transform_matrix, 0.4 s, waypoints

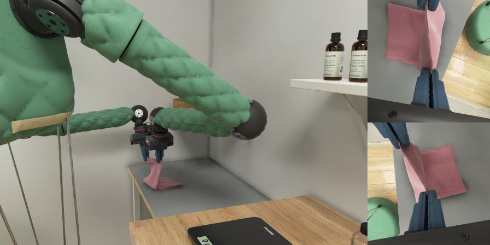R 680 32 933, 21 23 -95, 90 -42 10, 2. L 701 131 915, -8 -29 -95, -91 42 -5, 2. Base. Camera -360 -895 1360, 78 60 -18, 61 -80 0
right matrix: 0.379 0.901 0.210 0.680 0.878 -0.422 0.226 0.032 0.292 0.098 -0.951 0.933; gripper: 0.002
left matrix: -0.415 -0.906 -0.082 0.701 -0.860 0.420 -0.289 0.131 0.296 -0.050 -0.954 0.915; gripper: 0.002
base: 0.000 0.000 0.000

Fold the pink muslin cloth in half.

right matrix: 0.378 0.900 0.216 0.669 0.879 -0.423 0.221 0.037 0.290 0.106 -0.951 0.942; gripper: 0.001
left matrix: -0.422 -0.905 -0.061 0.691 -0.859 0.420 -0.294 0.136 0.292 -0.072 -0.954 0.923
